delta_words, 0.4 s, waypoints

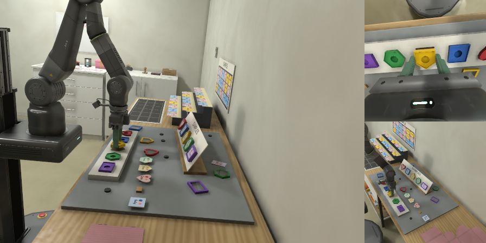R -218 424 1046, 0 100 0, 0 0 100, 49. Base. Camera 487, 3 29 96, 99 -10 0

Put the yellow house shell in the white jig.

R right 1 down 4 away 1 close 5 B500500500
